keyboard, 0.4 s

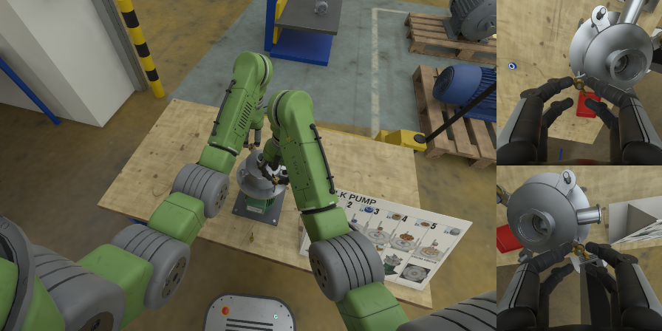R 87 589 365, 0 100 0, 92 0 -40, 17, tips 19 -16 146, 18 17 147, -18 16 146, -18 -17 147. L 12 590 501, 0 100 0, -4 0 -100, 17, tips 19 17 147, 18 -16 146, -18 -16 146, -18 17 146. Base. Head 6 56. Camera 1640, 0 83 56, 100 0 0

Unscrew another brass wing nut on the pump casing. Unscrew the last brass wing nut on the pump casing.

R> e51 L> e52
